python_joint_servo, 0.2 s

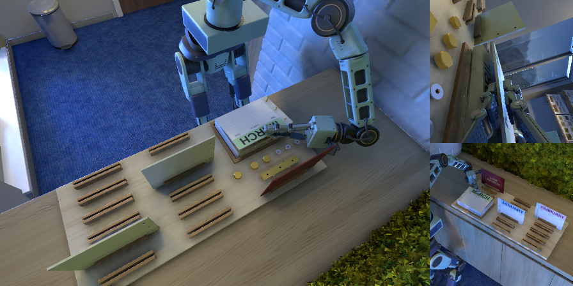R joints -23 83 -19 56 -34 109 55, 483 -88 86, -55 -83 -9, -10 -3 99, 10. Torso joints 390. Base. Camera 723 -443 687, -41 26 -87, 49 87 3
arm.servo_j([-0.397, 1.451, -0.333, 0.975, -0.598, 1.903, 0.968])
arm.gripper.move(0.010)
torso.move(0.390)
base.move(0.000, 0.000, 0.000)

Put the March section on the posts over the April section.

arm.servo_j([-0.421, 1.430, -0.323, 0.984, -0.607, 1.868, 0.968])
